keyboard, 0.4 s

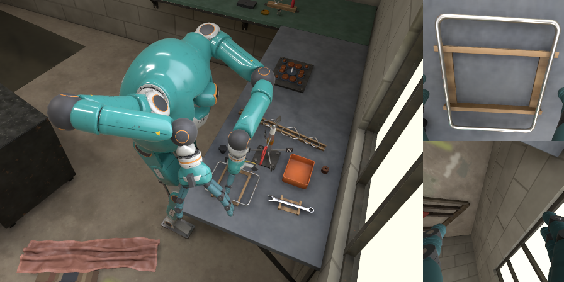R -1 802 445, 24 85 -47, 95 -30 -5, 126, tips 0 -75 146, 12 74 147, -12 74 147. L 111 1041 713, 1 100 1, -40 1 -92, 126, tips 0 92 134, 12 -91 136, -12 -91 136. Base. Camera 1075, 2 75 66, 100 -2 0

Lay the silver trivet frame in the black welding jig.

L> a4 f20 w1
